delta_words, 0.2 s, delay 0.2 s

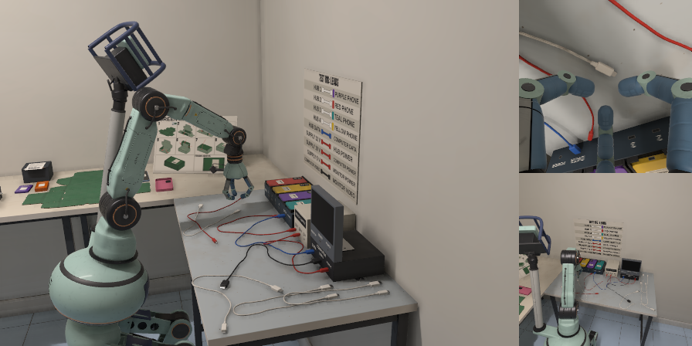R -104 649 1746, 0 100 2, 65 -2 76, 29, tips 0 -21 133, 20 12 133, -20 12 132. Base. Camera 710, -1 30 95, 100 2 0

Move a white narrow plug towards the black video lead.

R left 1 near 19 tipnear 1 tipleft 1 close 1t500501500i499499500m501499500
